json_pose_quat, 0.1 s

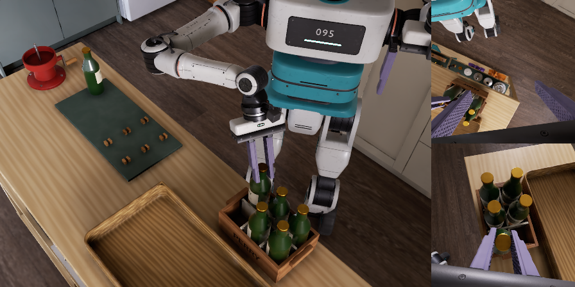R 498 -90 202, 35 24 -90, 55 -83 0, 29. L 390 207 460, 0 0 -100, 0 100 0, 128. Base. Camera 1216 -39 1140, -64 -16 -75, -24 97 0
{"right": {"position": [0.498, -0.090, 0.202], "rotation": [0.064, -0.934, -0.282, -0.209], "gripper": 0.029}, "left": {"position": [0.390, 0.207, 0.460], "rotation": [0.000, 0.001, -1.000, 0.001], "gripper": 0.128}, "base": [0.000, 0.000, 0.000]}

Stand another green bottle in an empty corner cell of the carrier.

{"right": {"position": [0.497, -0.090, 0.185], "rotation": [0.064, -0.935, -0.282, -0.208], "gripper": 0.000}, "left": {"position": [0.389, 0.207, 0.460]}}
